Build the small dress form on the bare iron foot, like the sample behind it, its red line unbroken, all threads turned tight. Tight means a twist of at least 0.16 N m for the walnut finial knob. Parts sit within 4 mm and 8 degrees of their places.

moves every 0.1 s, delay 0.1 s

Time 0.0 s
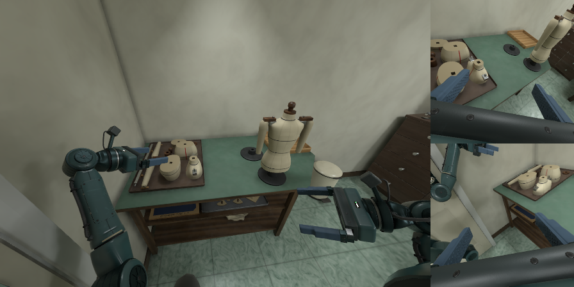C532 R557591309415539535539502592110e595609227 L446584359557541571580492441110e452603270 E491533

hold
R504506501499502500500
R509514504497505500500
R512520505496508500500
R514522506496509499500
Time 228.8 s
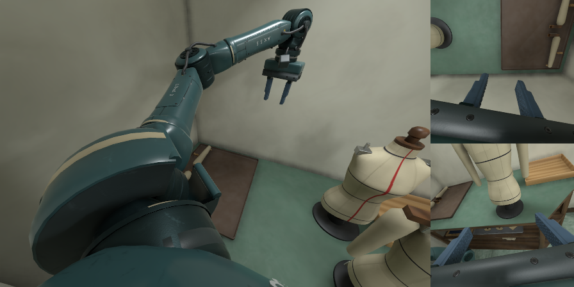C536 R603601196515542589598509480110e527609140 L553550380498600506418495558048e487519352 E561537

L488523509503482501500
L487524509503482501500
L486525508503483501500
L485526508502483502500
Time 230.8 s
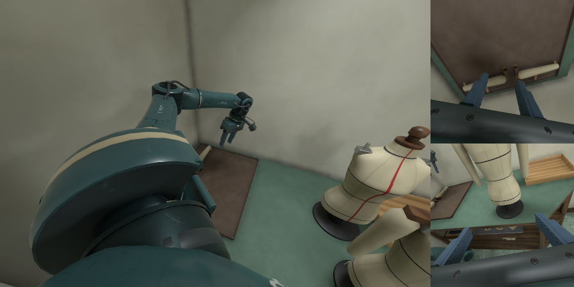C536 R603601196515542589598509480110e528609140 L510608392471596497432477431048e464539355 E561537

L475521498500483503500
L475520497500483504500
L475520496500482504500
L476519496500482503500
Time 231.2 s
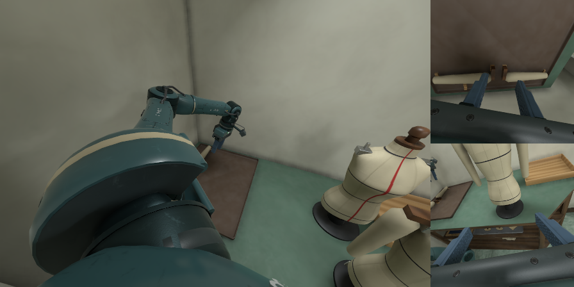C536 R603601196515542589598509480110e528609140 L499618391467594489455474415048e460542354 E561537

L476518496500483503500
L476517495499483504500
L476516494499482504500
L476515494499482504500
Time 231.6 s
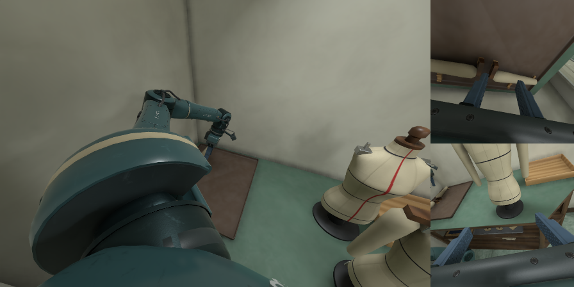C536 R603601196515542589598509480110e528609140 L488626389466592479481471406048e457544354 E561537

L477514493499483504500
L478513493499483504500
L479512493499483504500
L479512493499483504500
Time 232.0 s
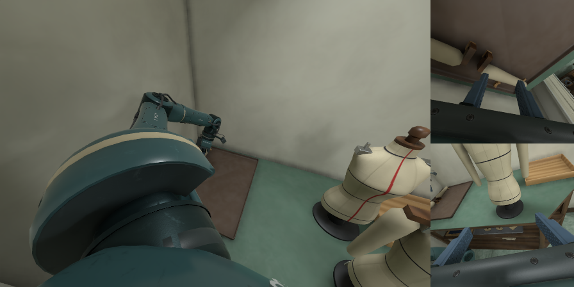C536 R603601196515542589598509480110e528609140 L478633385468589468509470405048e454546353 E561537

L480511493499483504500
L481510493499483504500
L482509493499482504500
L483508492499482504500
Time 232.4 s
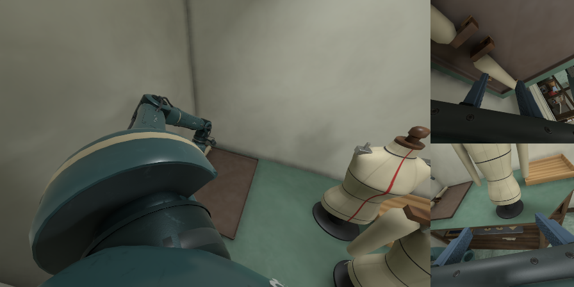C536 R603601196515542589598509480110e528609140 L469638382472587459536469412048e452547352 E561537

L484507492499483504500
L484506493498483505500
L485506493498483505500
L488505493498483504500
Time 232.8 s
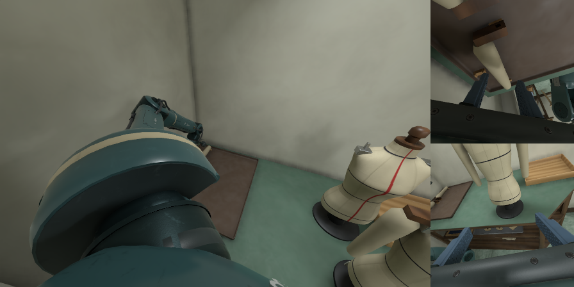C536 R603601196515542589598509480110e528609140 L462641379479584450561471426048e451548352 E561537

L488505493498483504500
L488505494498483505500
L489504494499483505500
L490504493499486504500
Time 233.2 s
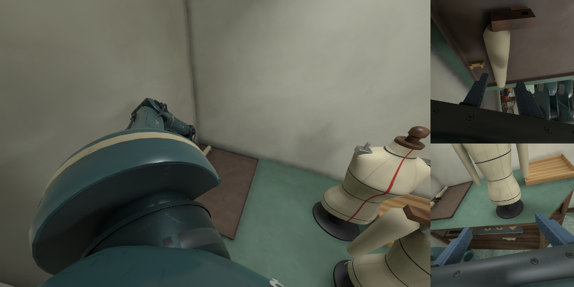C536 R603601196515542589598509480110e528609140 L456643376487581443580474446048e451550351 E561537

L491504494499490502500
L495502497499495501500
L498500499
hold
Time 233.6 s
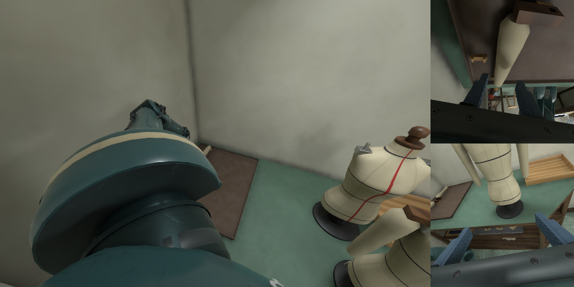C536 R603601196515542589598509480110e528609140 L453645373494580440589477460048e450551351 E561537

L500500500500500500500
L500502499
L498510490500499500500
L496519481500498500500
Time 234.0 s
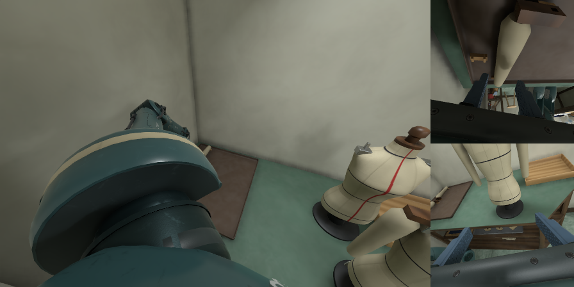C536 R603601196515542589598509480110e528609140 L453646373494580440589477460048e450551351 E561537

L496524478
L498525480
L499520485
L499514490
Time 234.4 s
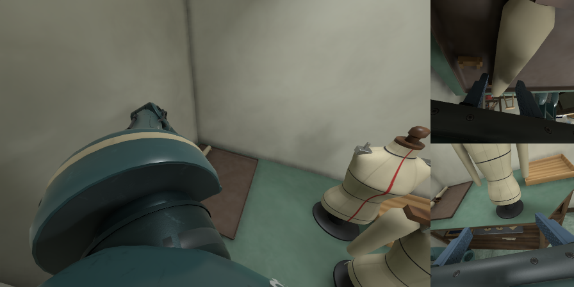C536 R603601196515542589598509480110e528609140 L451656363495579439589477462048e449553350 E561537

L499507495
L500502498
L500500500
hold
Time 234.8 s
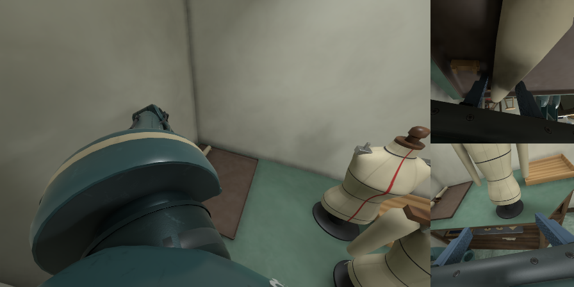C536 R603601196515542589598509480110e528609140 L451659361495580440589477462048e450554350 E561537

L500500500500500500460
L500500500500500500460
L500500500500500500460
L500500500500500500465
hold
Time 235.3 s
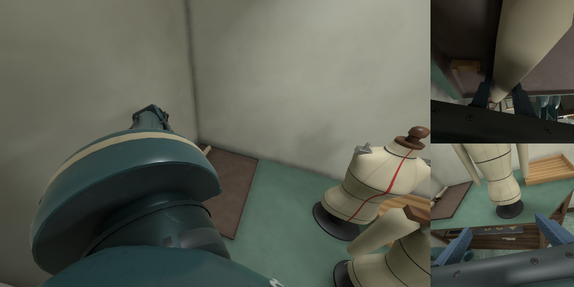C536 R603601196515542589598509480110e528609140 L451659362495580440589477462033e450554350 E561537

hold
L500493500
L500486500
L500486500
L500489500
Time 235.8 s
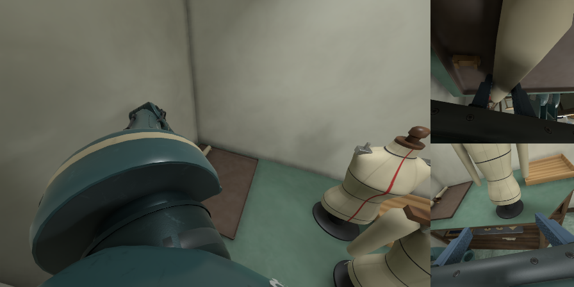C536 R603601196515542589598509480110e528609140 L451656361495580440589477462033e448552350 E561537

L500493500
hold
hold
hold
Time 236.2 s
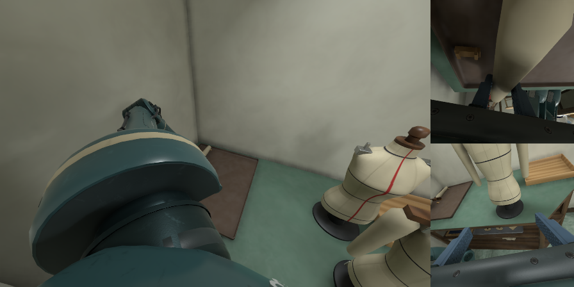C536 R603601196515542589598509480110e528609140 L451652361495580440589477462033e445549349 E561537

B502498500
B506492500
B512483500
B517476500
B520472501
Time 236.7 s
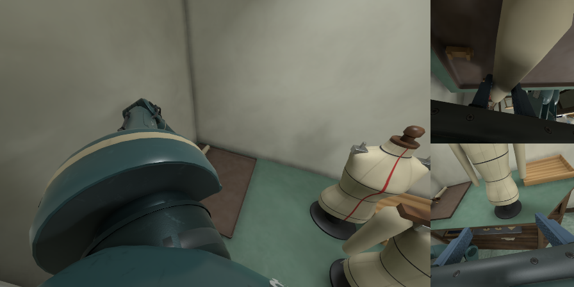C536 R604600196515542589598509480110e528609140 L451653361495579439589477462033e446549349 E561537

B520472501
B518476500
B514482500
B508489500
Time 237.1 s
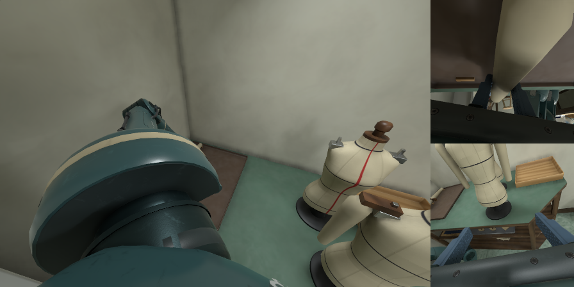C536 R603601196515542589598509480110e527609141 L451652362494580440589477462033e445550349 E561537

hold
hold
hold
hold
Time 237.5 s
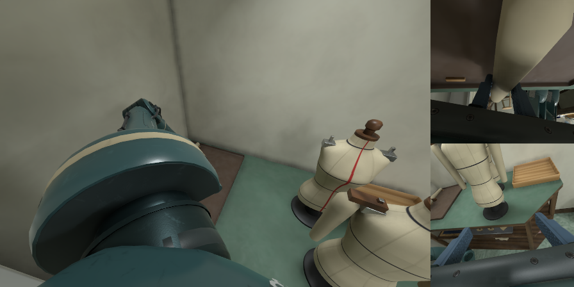C536 R604601196515542589598509480110e528609140 L451652361495580440589477462033e445549349 E561537

hold
hold
hold
L516496504503500500500
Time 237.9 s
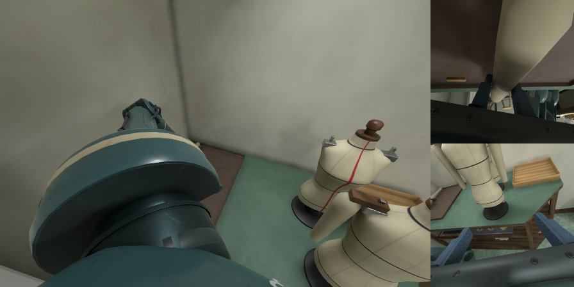C536 R603601196515542589598509480110e528609140 L451652361495580440589477462033e445549349 E561537

L531492508506500501500
L536492509510501501500
L536495508515501501500
L536496508517500501500
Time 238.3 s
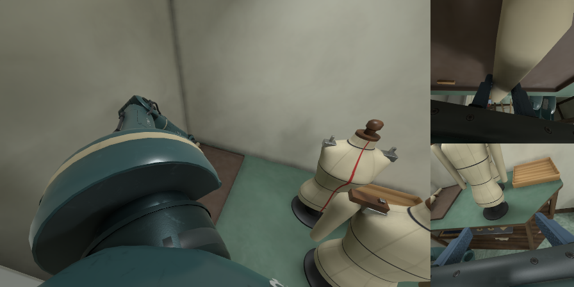C536 R603601196515542589598509480110e527609140 L463650365493586450589483458033e444547348 E561537

L537495507517500500500
L540493505518500499500
L543490504518500499500
L544487502517501498500
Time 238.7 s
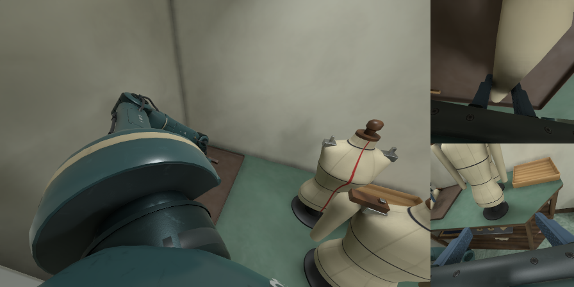C536 R603601196515542589598509480110e528609140 L481647367492596475589495455033e440544347 E561537

L546485500517501498500
L547483499516500497500
L547481497516500497500
L546479494515501496500
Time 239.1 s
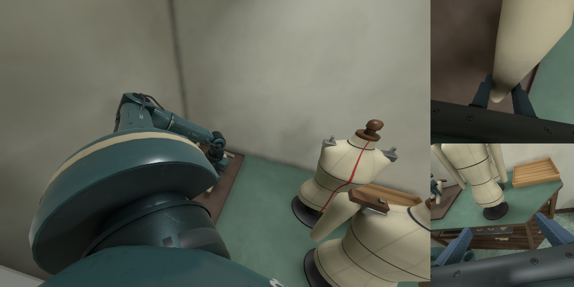C536 R603601196515542589598509480110e528609140 L501640367495600500589504454033e442544348 E561537

L544477493514501496500
L543475491514501495500
L543474489514501495500
L542473488513501495500e526500509
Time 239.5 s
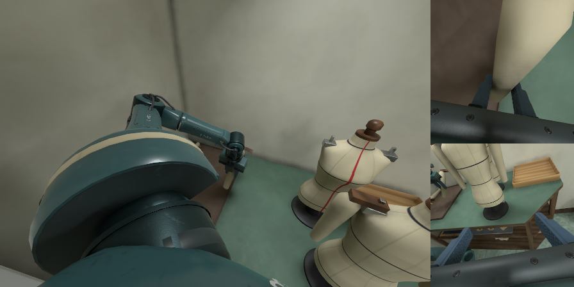C536 R603601196515542589598509480110e528609140 L521629364502597523588509454033e449546351 E561537

L541472487512501494500
L540471486512501493500
L539471485512502493500
L539469484512503493500
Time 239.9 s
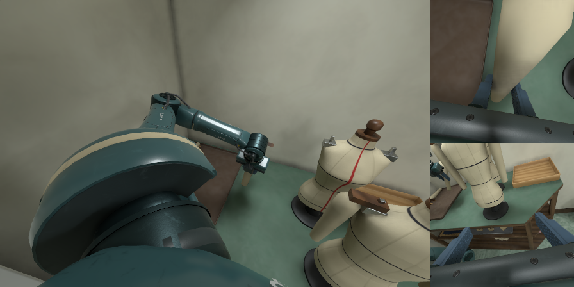C536 R603601196515542589598509480110e528609140 L539617358511591541588510454033e461547355 E561537

L538469483512503492500
L538469483512503491500
L539469483512503490500
L539472484512504489500e536496498
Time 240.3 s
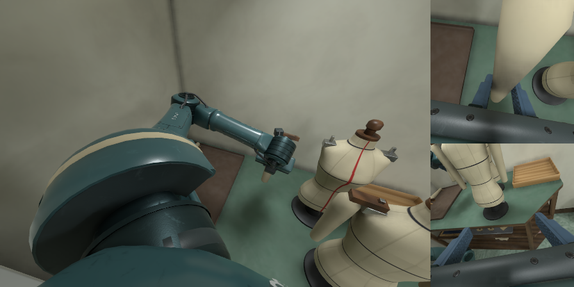C536 R603601196515542589598509480110e528609140 L556603351525579556587507451033e476547356 E561537

L538475486512505489500
L538481491511505489500
L536488496509504490500
L530497501506503493500
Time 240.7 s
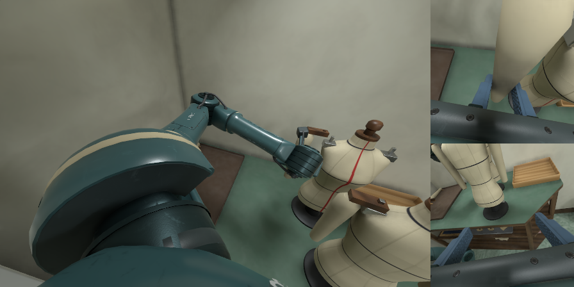C536 R603601196515542589598509480110e527609141 L574593346540563566585502447033e491546355 E561537

L521504504503502496500
L511504503
hold
hold
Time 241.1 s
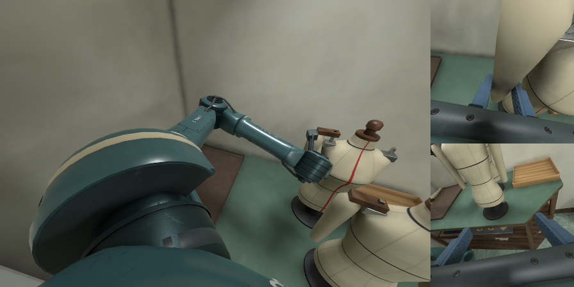C536 R603601196515542589598509480110e527609140 L581594347545558568583500445033e497548353 E561537

hold
hold
Le501490501
Le504484500
Le505485499
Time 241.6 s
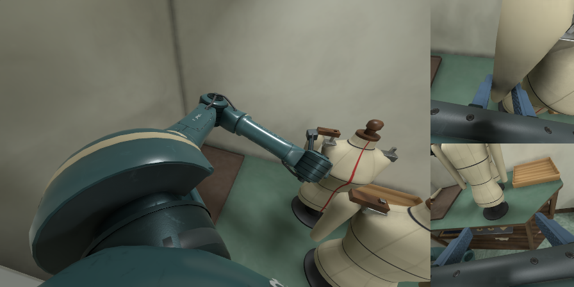C536 R603601196515542589597509480110e528608140 L581593347545558568583500445033e497546353 E561537

hold
hold
L501500501
L505500505500502500500
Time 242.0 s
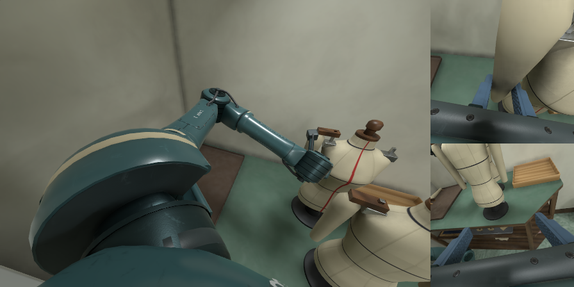C536 R603601196515542589598509480110e527609140 L581594347545558568583500445033e499543353 E561537

L509501509500503500500
L508505509500502500500
L505509504500502500500
L502510501
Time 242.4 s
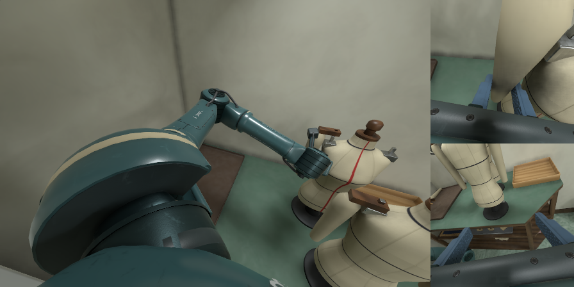C536 R603601196515542589598509480110e527609140 L585595350547558566582500442033e498543353 E561537

L500509500
hold
hold
L500500500
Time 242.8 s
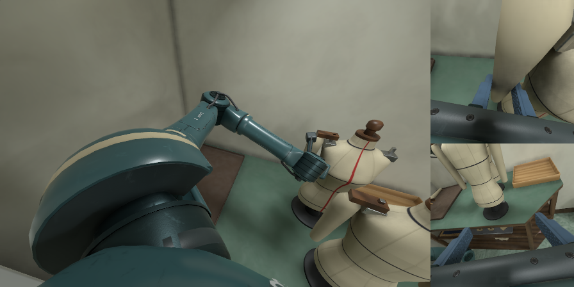C536 R603601196515542589598509480110e527609140 L585598350548558566581500441033e498545353 E561537

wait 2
L500503500
L500507500
L500508500
L500507500
L500505500
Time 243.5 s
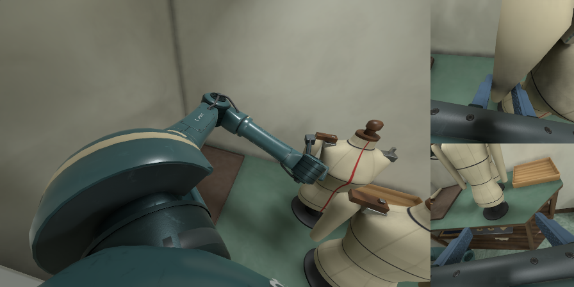C536 R603601196515542589598509480110e527609140 L585601350548558566581500442033e499546353 E561537

hold
hold
L500501500500500501510
hold
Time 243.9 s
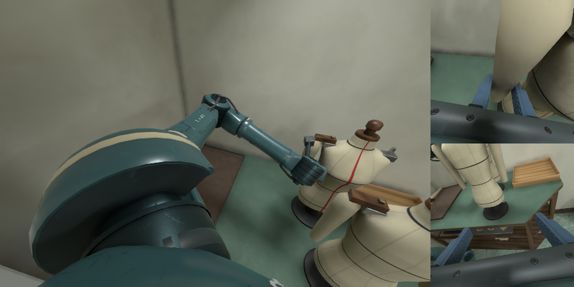C536 R603601196515542589598509480110e528609140 L585602350548558566581500442033e499547353 E561537

hold
hold
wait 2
L492490489e499492501
L484481478
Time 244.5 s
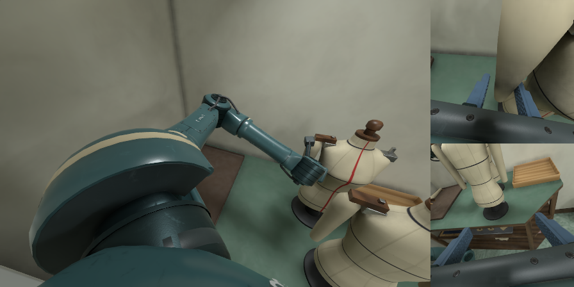C536 R603601196515542589598509480110e527609140 L585602350547558566581500442043e499547353 E561537

L479474472
L478472471499499499500
L479475477497495498500
L482479484494491496529
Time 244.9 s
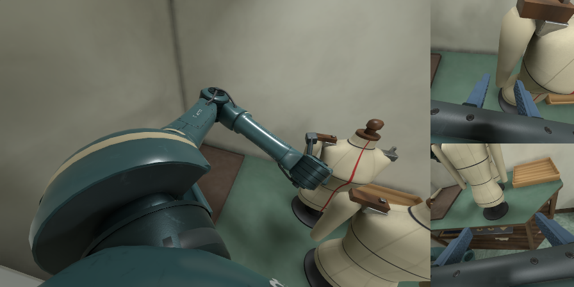C536 R603600196515542589598509480110e528608140 L576591339548558566581500442043e498542354 E561537

L487486491491488494500
L491493498490486493500
L493498501490486493500e500501500
L494499502491486493500e499501501
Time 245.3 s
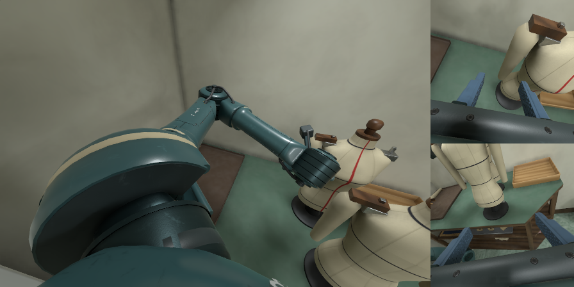C536 R603600196515542589598509480110e528608140 L570585334542562566589486457064e498541354 E561537

L494499502491486492500e498502501
L493501503490486492500
L493501504490486492500
L493501504491486492500
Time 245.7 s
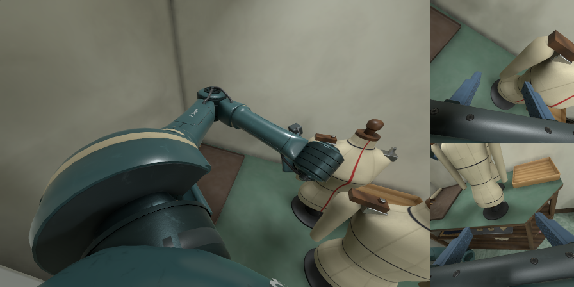C536 R603601196515542589597509480110e528609140 L567584335535567565593471480072e496542354 E561537

L492502504492486492500
L492503505491486493500
L491503506491487492500
L490504507491487492500
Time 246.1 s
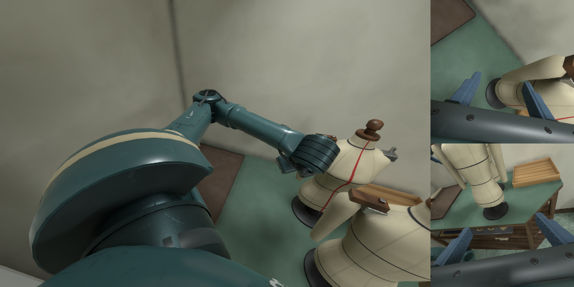C536 R603600196515542589598509480110e528609140 L564585337529572562591458506072e493544355 E561537

L489504508492486492500
L489505508492486492500
L488506508492486491500
L487506510492486491500e479501502
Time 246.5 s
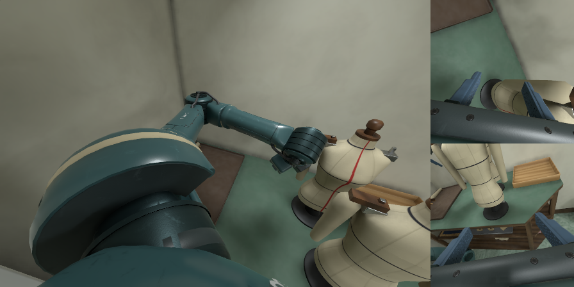C536 R603601196515542589598509480110e528609140 L559587340526577559581450530072e486546356 E561537

L486508511492486492500e479500501
L485509510492486492500e477500501
L485509510493487492500e477501500
L486508510494488492500e477513498
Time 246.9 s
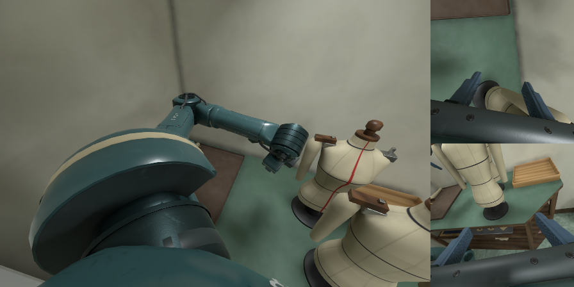C536 R603601196515542589598509480110e527609140 L553591345524580554564445553072e477547356 E561537

L486508510494489492500e475526495
L486509510494490493500e476533492
L486508510495490494500e478531491
L485508510496490494500e479528489
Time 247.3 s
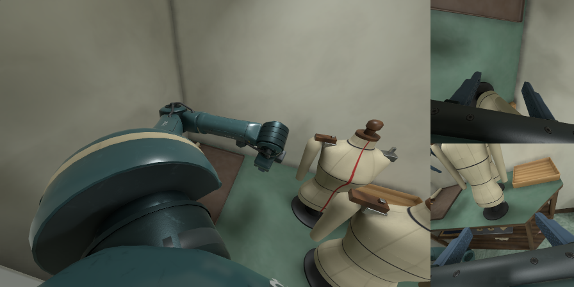C536 R603601196515542589598509480110e528609140 L547594349525583551547444568072e466557354 E561537

L484509510496490494500e477527487
L483510511495490494500e476526485
L482511512495489493500e474525483
L479513513495488492500e472525479
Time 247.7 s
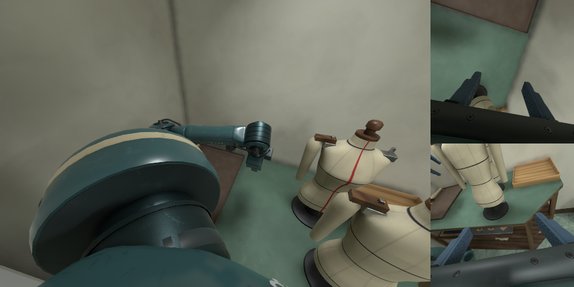C536 R603601196515542589598509480110e528609140 L540598354525584548530446578072e456569348 E561537

L476514515495487492500e470524476
L473516517495486491500e468523471
L470517518495486491500e470530462
L467518519495485491500e478542451
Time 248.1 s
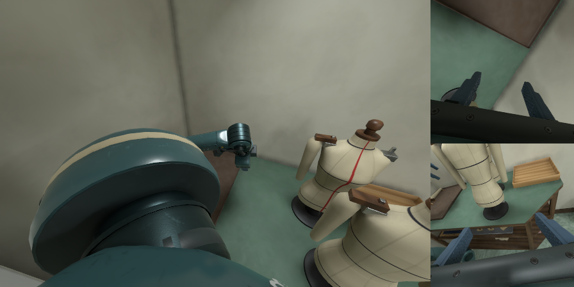C536 R603601196515542589598509480110e528609140 L530605360527584546507450586072e443579337 E561537

L464520520495485491500e483540448
L463521520496485490500e482526453
L462521520496485490500e482515458
L461522521496485490500e485511461
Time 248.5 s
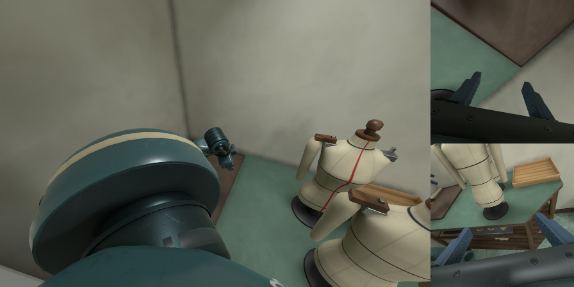C536 R603601196515542589598509480110e528609140 L514613369529584546480458589072e434594316 E561537

L460523521497485490500e489510463
L458523520497485490500e492509466
L457523520497485490500e495507470
L457523520498485490500e498505474
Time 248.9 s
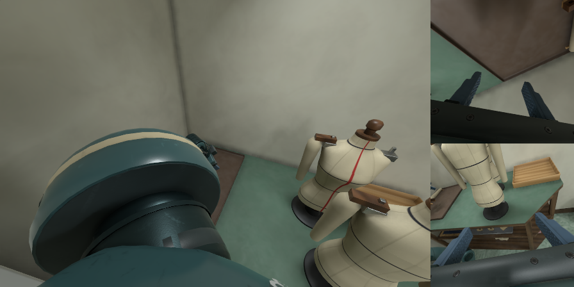C536 R603601196515542589598509480110e528609140 L496623378532582548454468583072e428598299 E561537

L457523520498485490500e500505479
L457523520499486489500e502505483
L457523520500486489500e503505487
L458522518500485490500e504505490
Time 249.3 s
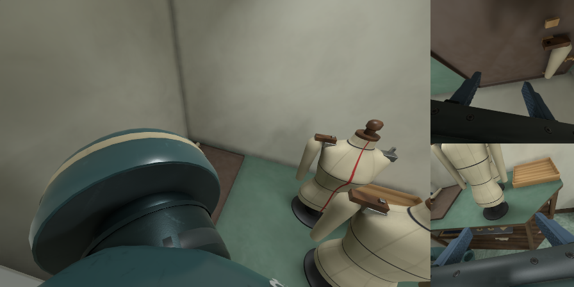C536 R603601196515542589598509480110e528609140 L477633387533578553432480571072e428601290 E561537

L460520517500485489500
L463519516501485489500
L466517515502486490500
L472514512502489492500
